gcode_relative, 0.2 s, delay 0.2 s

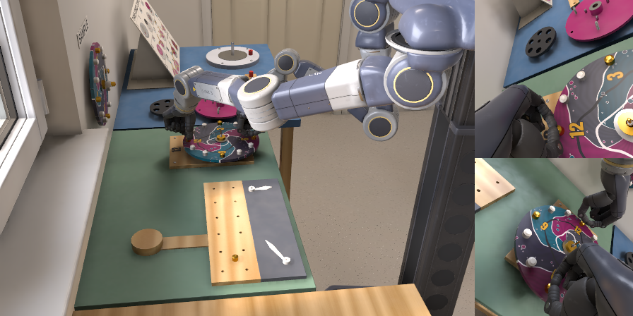R 379 -226 32, -8 -2 -100, 97 22 -8, 0, tips 18 39 106, 19 51 106, 7 43 73, -10 40 65, -21 39 58. L 569 -203 32, -4 7 -100, -50 86 8, 0, tips 17 -40 105, 19 -51 106, 6 -44 73, -10 -40 65, -21 -39 59. Base. Camera 358 1080 760, 4 -85 -52, -100 -5 -1

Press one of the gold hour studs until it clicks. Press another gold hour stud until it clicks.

T1 G91 G1 X-0.9 Y0.1 Z-0.1
T1 M100 (thumb) 2.2 9.0 -6.4
T1 M100 (index) 2.8 -8.4 -6.5
T1 M100 (middle) 0.0 0.0 -0.9
T1 M100 (ring) 0.0 0.0 -0.9
T1 M100 (little) 0.3 -0.2 -0.9
T2 G91 G1 X-0.3 Y0.4 Z-0.6 A0.0 B0.0 C0.0 S0.5
T2 M100 (thumb) 1.1 -6.5 -4.5
T2 M100 (index) 1.2 4.5 -4.6
T2 M100 (middle) 0.0 -0.1 -1.2
T2 M100 (ring) 0.0 0.0 -1.3
T2 M100 (little) 0.0 -1.0 -1.8
